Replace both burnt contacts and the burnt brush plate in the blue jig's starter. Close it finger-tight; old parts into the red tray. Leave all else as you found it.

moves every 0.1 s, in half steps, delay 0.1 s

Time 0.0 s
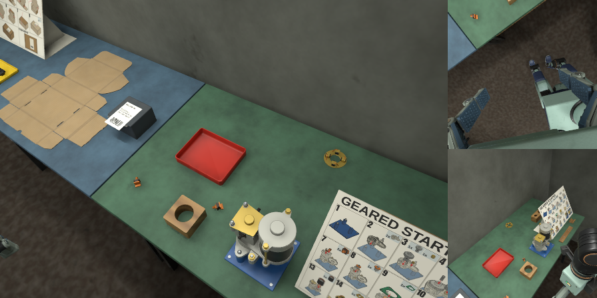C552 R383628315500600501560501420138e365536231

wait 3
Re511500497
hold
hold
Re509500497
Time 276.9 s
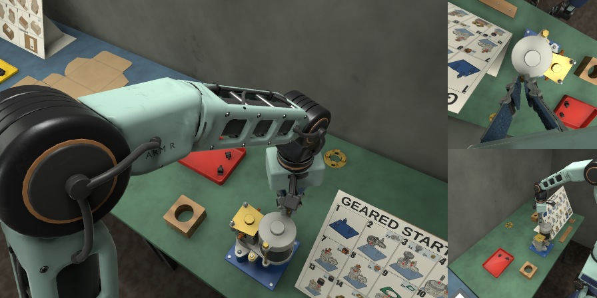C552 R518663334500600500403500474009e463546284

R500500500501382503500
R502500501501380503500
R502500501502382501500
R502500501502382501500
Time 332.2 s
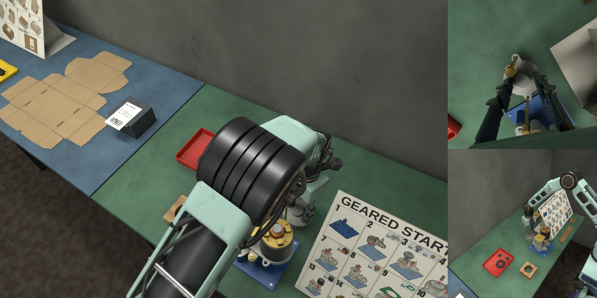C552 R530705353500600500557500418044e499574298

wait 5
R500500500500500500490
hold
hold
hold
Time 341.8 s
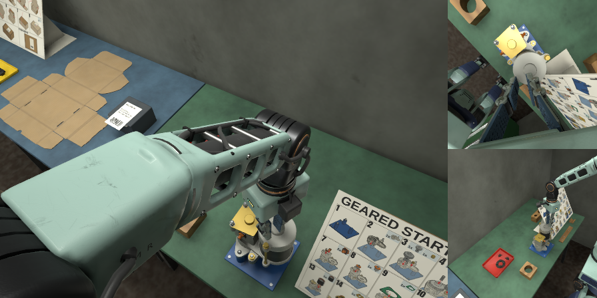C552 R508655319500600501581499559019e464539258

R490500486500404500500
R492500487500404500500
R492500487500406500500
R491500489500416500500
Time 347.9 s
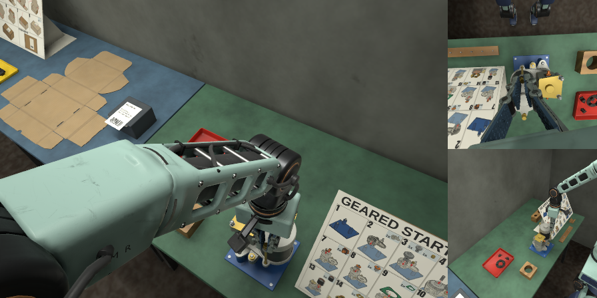C552 R505662314500600501408500539009e460538260

hold
hold
hold
R500498500500492500500
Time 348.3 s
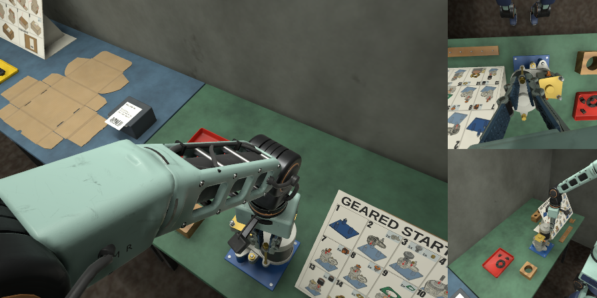C552 R505663314500600500408500538016e460539261

R500498500500458500500
R500498500500420500500
R500500500500396500500
R500500500500386500500
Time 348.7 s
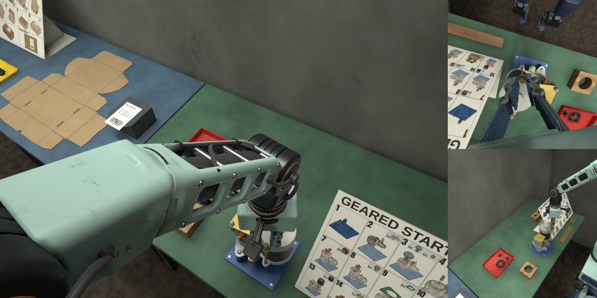C552 R505662314500600500401500487016e460538260

R500500500502384501500
R500500500502380501500
R500500500500380500500
R500500500500380500500
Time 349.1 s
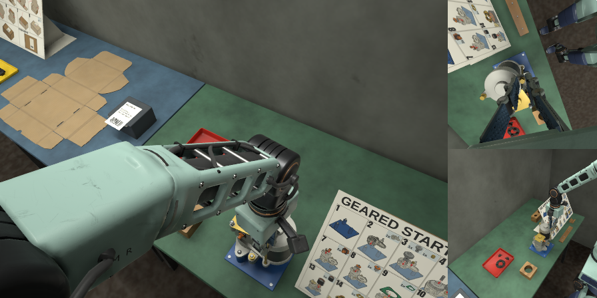C552 R505662314500600500447500415016e461538260

R500500500499380502500
R500500500499382502500
R500500500502382501500
R500500500502382501500
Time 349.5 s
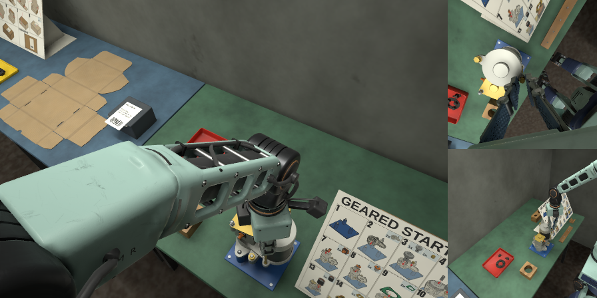C552 R505662314500600500534500406016e461538259

R500500500500380500500
R502500501500380500500
R500500500500380500500
R500500500500380500500
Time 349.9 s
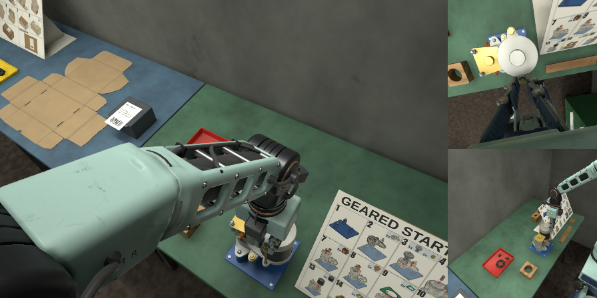C552 R505662314500600500594500467016e462538259

R500500500500378500500e511500493
R500500500501380503500
R501500498501380503500
R499500502500380500500
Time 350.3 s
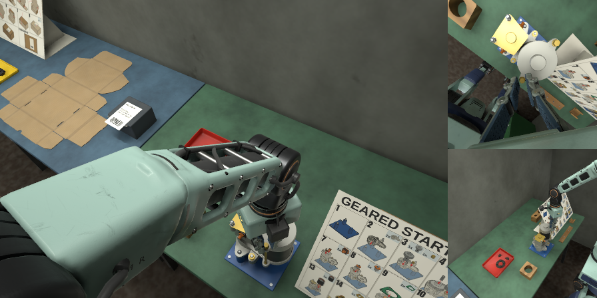C552 R505662313499600500584500554016e464538258

R500500500500382500500
R500500500502382501500
R500502500502390501500
R500500500500404500490
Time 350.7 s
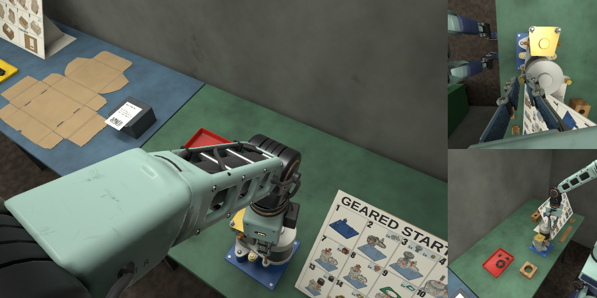C552 R505662314500600500513500599016e464539257

R500500500500440500500
hold
hold
R500500500500508500500
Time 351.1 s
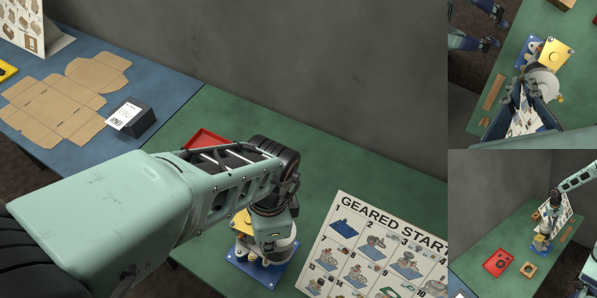C552 R505662314500600500487500599009e465539257

R500500500500542500500
R500500500500580500500
R500500500498604499500
R500500500498614499500
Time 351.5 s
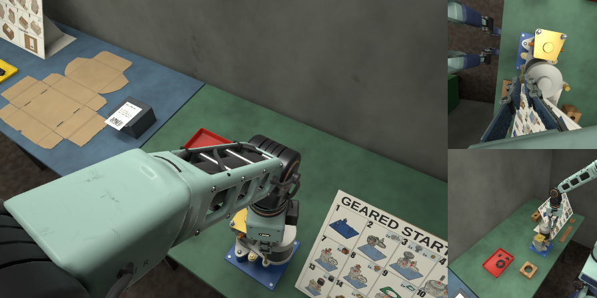C552 R505662314500600500538500592009e464539258

R500500500500616500500
R500500500500618500500
R500500500498618499500
R500500500498618499500
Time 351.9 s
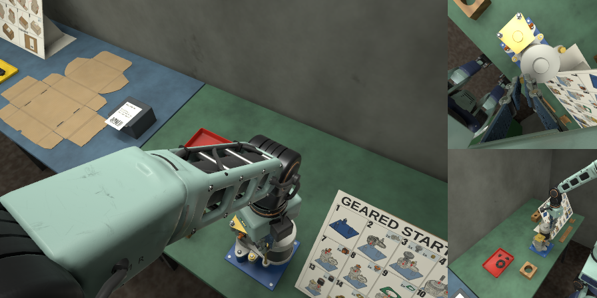C552 R505662314500600500592500540009e463538258

R500500500498622499500
R500500500500620500500
R500500500500618500500
R500500500498618499500
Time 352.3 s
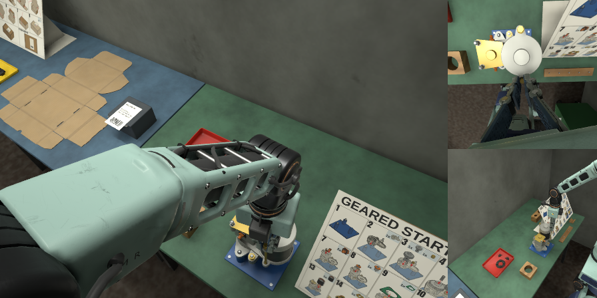C552 R505662314500600501582501443009e462538259

R500500500498620499500
R500500500498620499500
R500500500500618500500
R500502500501618498500
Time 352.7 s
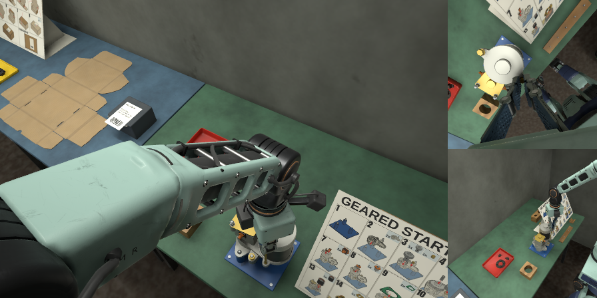C552 R505663314500600500518500402009e462538260

R500502500499620497500
R500502500498618499500
R500502500500620500500
R500502500500620500500
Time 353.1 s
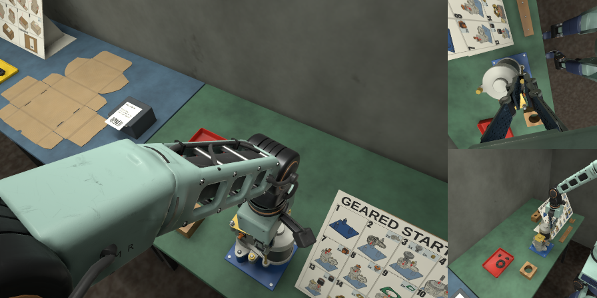C552 R505663314500600500426500433009e461538260

R500502500500618500500
R500502500500618500500
R500502500498610499500
R500502500498596499500
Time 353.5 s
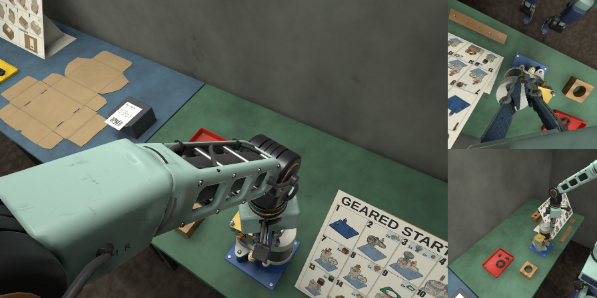C552 R505663314500600500401500513009e460538261

R500502500500558500500
R500502500500520500500
hold
hold
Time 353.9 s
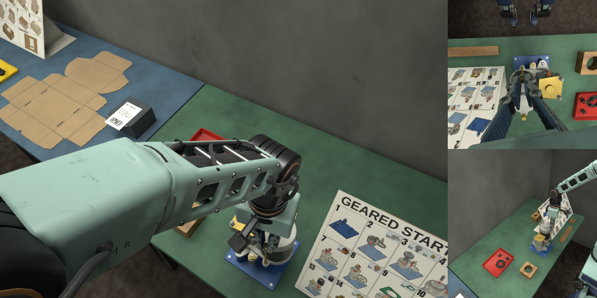C552 R505663314500600500408500538009e460538261

R500502500500500500507
hold
hold
R500500500
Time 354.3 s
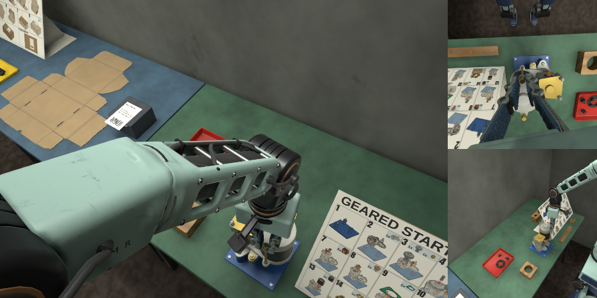C552 R505663314500600500408500539016e460538261

R500498500500492500500
R500498500500458500500
R500500500500418500500
R500500500502396501500e507500492
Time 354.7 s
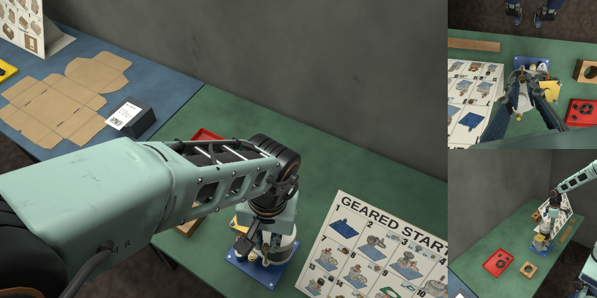C552 R505663314500600500400500509016e460538261

R500500500502384501500
R503500499502380501500
R499500502500382500500
R500500500500380500500
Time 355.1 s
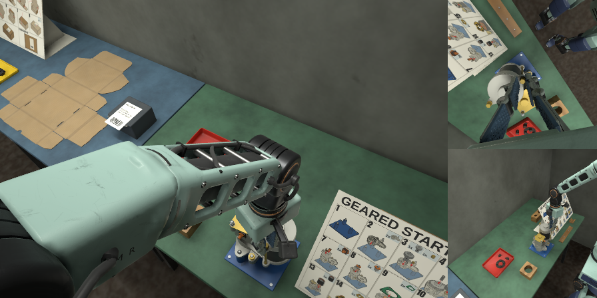C552 R505663314500600500430500428016e461538260

R500500500500382500500
R500500500502380501500
R500500500501382503500
R500500500499380502500
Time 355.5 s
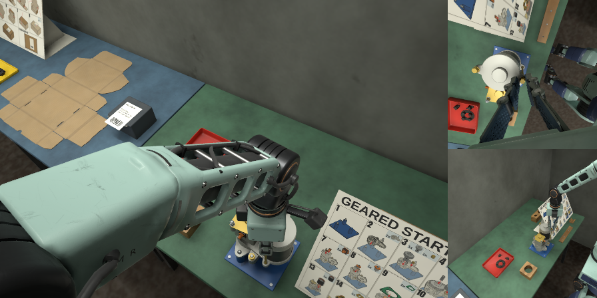C552 R505663314500600501512501401016e462538259

R500500500500380500500
R500500500500380500500
R500500500500380500500
R500500500502382501500
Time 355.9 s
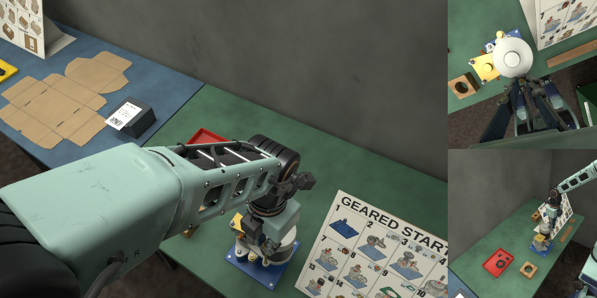C552 R505663314500600500586500448016e462538259

R500500500502382501500
R500500500500382500500
R500500500500382500500
R500500500500382500500
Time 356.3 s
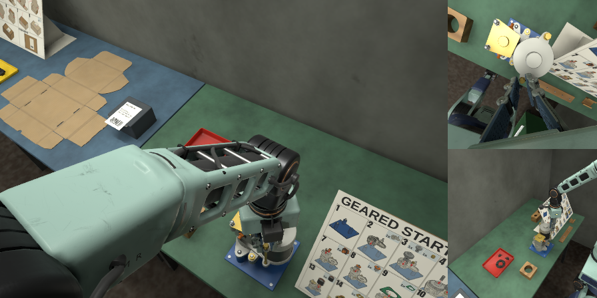C552 R505663314500600500594500534016e463538259

R500500500500382500500
R500500500500382500500
R500500500502382501500e509502492
R500500500501390503500
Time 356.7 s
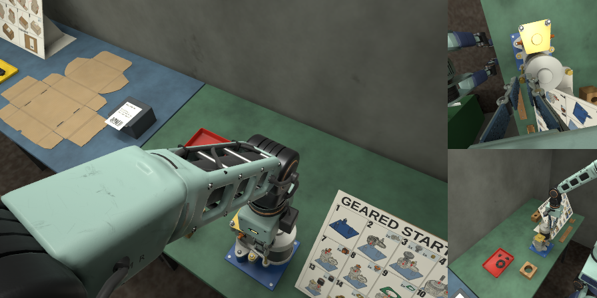C552 R505663314500600500532500595016e464539257

R501500498500404500490
R500500500500440500500
R500500500500480500500
R500500500
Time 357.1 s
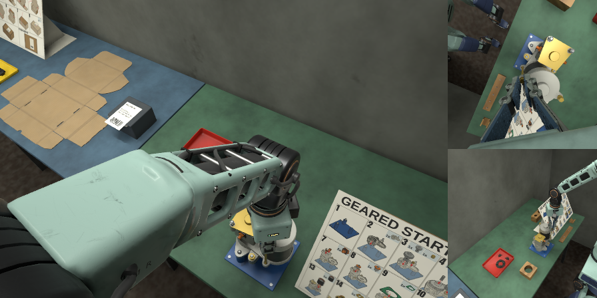C552 R505663314500600500487500599009e465539257

R500500500500506500500
R500500500500542500500
R500500500500582500500
R500500500498604499500
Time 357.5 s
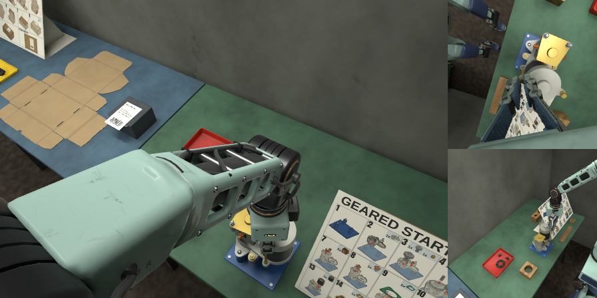C552 R505663314500600500518500598009e464539257

R500500500498614499500
R500500500500618500500
R500500500500620500500
R500500500498620499500
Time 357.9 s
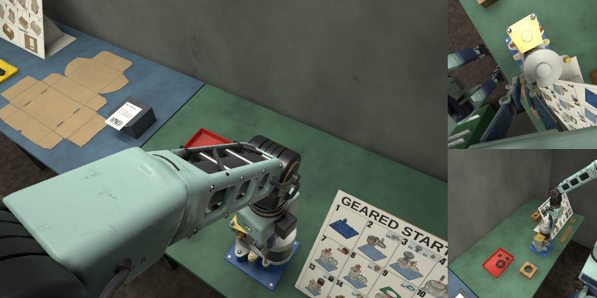C552 R505663313500600501587500550009e463539258

R500500500498620499500
R500500500498620499500
R500500500500620500500
R500500500500620500500
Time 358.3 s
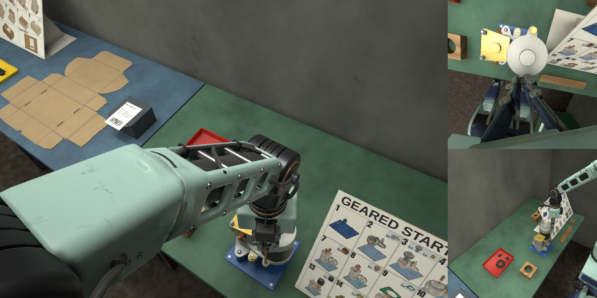C552 R505663313500600500597500474009e463539259

R500500500498620499500
R500500500498618499500
R500502500499620497500
R500502500501620498500
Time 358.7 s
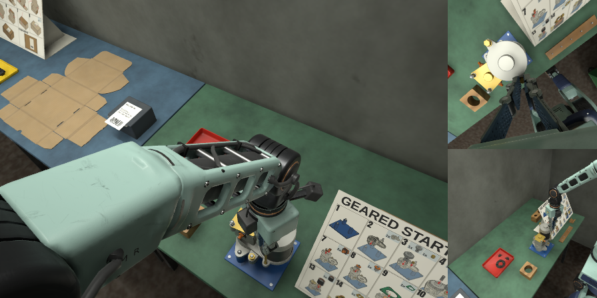C552 R505663314500600500528500404009e462538260

R500502500500618500500
R500502500500618500500
R500502500500618500500
R500502500500620500500
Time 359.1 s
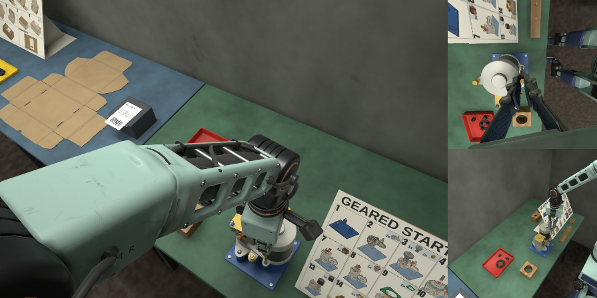C552 R505663314500600500444500417009e461538260

R500502500498622499500
R500502500498620499500
R500502500500616500500
R500502500500610500500
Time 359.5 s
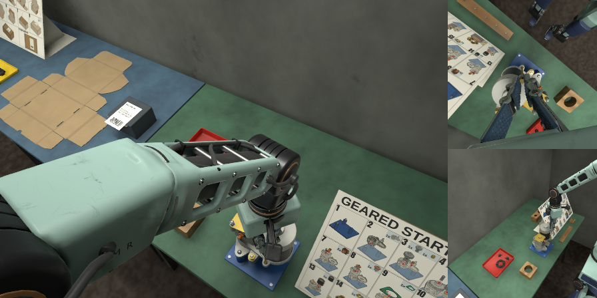C552 R505663314500600500400500493009e460538261

R500502500498596499500
R500502500498560499500
hold
R500502500500502500500
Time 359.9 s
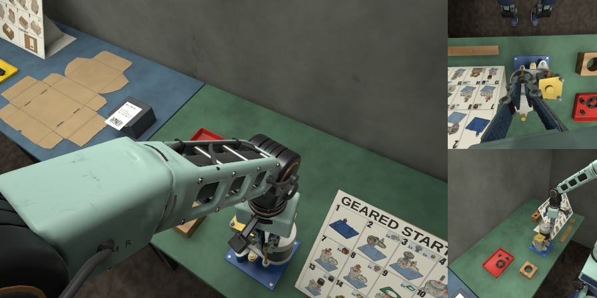C552 R505663314500600500408500538009e460539261

hold
R500502500500500500507
hold
hold
hold
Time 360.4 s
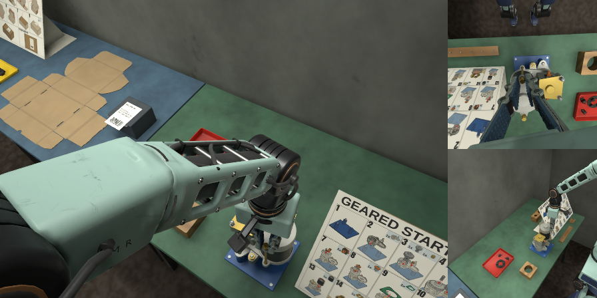C552 R505663314500600500408500539016e460539262

R500498500500492500500
R500498500500458500500
R500500500502420501500
R500500500502396501500e507500492
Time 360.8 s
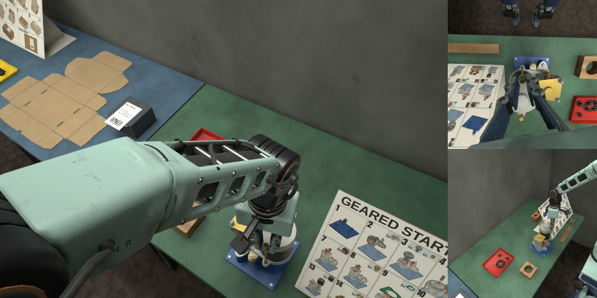C552 R505663314500600500402500518016e460538261

R500500500500384500500
R501500498500382500500
R499500502502380501500
R500500500502380501500
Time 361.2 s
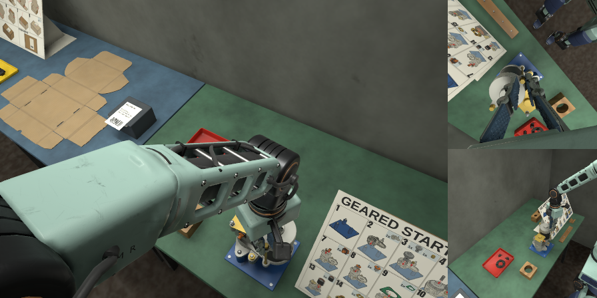C552 R505663314500600500423500437016e461538260

R500500500500382500500
R500500500500380500500
R500500500499380502500
R500500500499380502500
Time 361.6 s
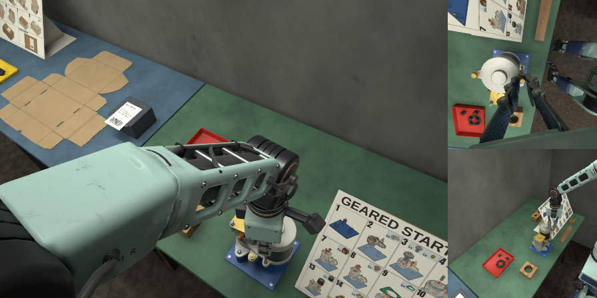C552 R505663314500600500500500400016e462539260

R500500500500380500500
R500500500502382501500
R500500500502380501500
R500500500500382500500
